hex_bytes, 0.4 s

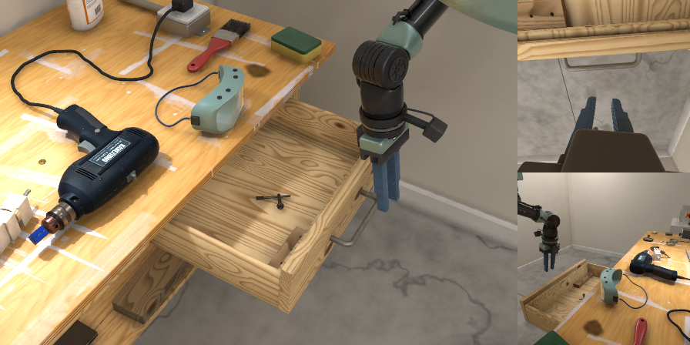R 225 686 681, 19 97 -12, 64 -3 77, 22. Camera 1522, 1 68 73, 100 -2 0

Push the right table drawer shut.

8E67EAAF882E9A6651B85
